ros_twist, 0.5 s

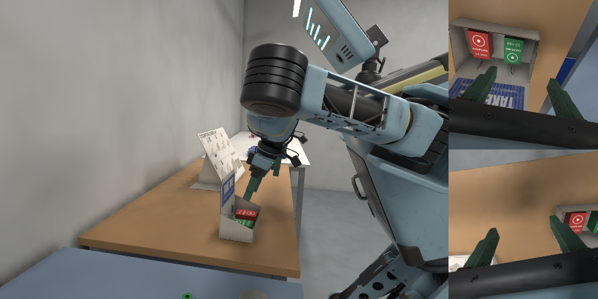R 364 -132 161, 10 1 -100, -17 99 -1, 80. L 410 124 152, 32 0 -95, 6 100 2, 79. Base. Camera 293 860 407, 26 -95 -17, -96 -27 2

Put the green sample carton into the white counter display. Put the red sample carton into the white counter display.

right_twist: {linear: {x: 0.000, y: 0.000, z: 0.000}, angular: {x: 0.00, y: 0.00, z: 0.00}}
right_gripper: {position: 0.080}
left_twist: {linear: {x: -0.041, y: 0.042, z: 0.074}, angular: {x: 0.06, y: 0.41, z: -0.18}}
left_gripper: {position: 0.080}
cmd_vel: {linear: {x: 0.000, y: 0.000}, angular: {z: 0.000}}
